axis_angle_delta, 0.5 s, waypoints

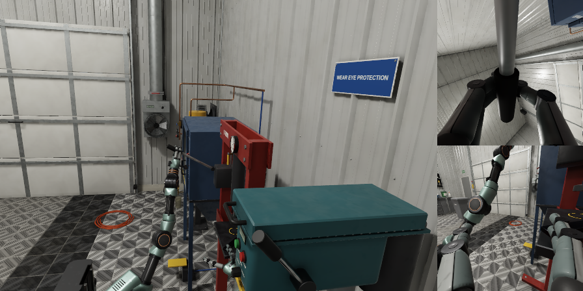R 494 220 24, -48 88 7, 88 48 3, 126, tips 0 -75 146, 12 74 147, -12 74 147. L 302 692 468, 15 63 76, -33 76 -56, 0, tips 0 2 141, 12 -2 144, -12 -5 143. Camera 252 -924 901, 19 95 -25, 98 -18 4

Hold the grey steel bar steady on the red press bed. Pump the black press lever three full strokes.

right position: 0.1 0.0 -0.2; rotation: -0.56 0.83 0.08 1.0; thumb: 0.0 0.1 0.0; index: 0.0 0.0 0.0; middle: 0.0 -0.2 0.0
left position: -2.7 -0.7 -6.6; rotation: 0.02 -1.00 0.02 11.4; thumb: 0.0 -2.2 -1.4; index: 0.0 1.6 -0.8; middle: 0.0 1.5 -0.8
